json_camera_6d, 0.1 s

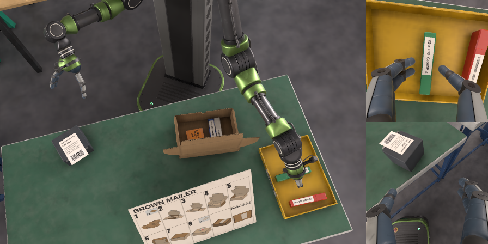R -470 -133 1445, -20 84 50, -94 -32 16, 126, tips 0 -72 146, 12 71 147, -12 71 147. L 433 198 1370, 28 29 92, 26 89 -36, 47, tips 0 32 146, 12 -32 147, -12 -32 147. Base. Camera 2210, -4 -37 -93
{"right": {"position": [-0.470, -0.133, 1.445], "rotation": [-0.293, 0.436, -0.851, -0.935, -0.316, 0.161], "gripper": 0.126, "thumb": [0.000, -0.072, 0.146], "index": [0.012, 0.071, 0.147], "middle": [-0.012, 0.071, 0.147]}, "left": {"position": [0.433, 0.198, 1.370], "rotation": [0.924, -0.343, -0.170, 0.265, 0.894, -0.362], "gripper": 0.047, "thumb": [0.000, 0.032, 0.146], "index": [0.012, -0.032, 0.147], "middle": [-0.012, -0.032, 0.147]}, "base": [0.000, 0.000, 0.000]}

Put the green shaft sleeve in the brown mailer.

{"right": {"position": [-0.469, -0.133, 1.445], "rotation": [-0.294, 0.436, -0.851, -0.935, -0.315, 0.162], "gripper": 0.126, "thumb": [0.000, -0.073, 0.146], "index": [0.012, 0.070, 0.147], "middle": [-0.012, 0.071, 0.147]}, "left": {"position": [0.433, 0.204, 1.386], "rotation": [0.924, -0.343, -0.170, 0.264, 0.893, -0.364], "gripper": 0.039, "thumb": [0.000, 0.028, 0.146], "index": [0.012, -0.028, 0.147], "middle": [-0.012, -0.028, 0.147]}, "base": [0.000, 0.000, 0.000]}
